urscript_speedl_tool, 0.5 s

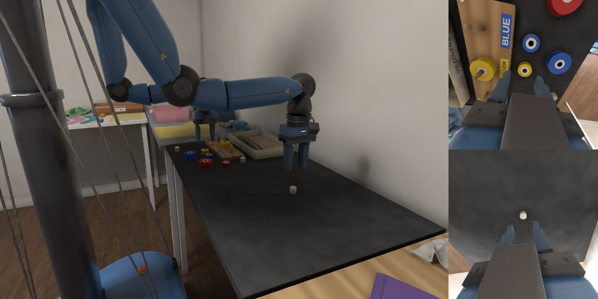R 206 288 703, 0 100 0, 94 0 33, 38. L -86 316 1076, 0 100 0, -94 0 -33, 52. Base. Camera 1151, 0 32 95, 100 1 0

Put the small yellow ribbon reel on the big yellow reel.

speedl(in_tool([0.000, 0.000, 0.000, 0.00, 0.00, 0.00]), a=5) # right
rq_move(152) # right
speedl(in_tool([0.000, 0.006, 0.035, 0.00, 0.00, 0.00]), a=5) # left
rq_move(126) # left
set_base([0.000, 0.000, 0.000])
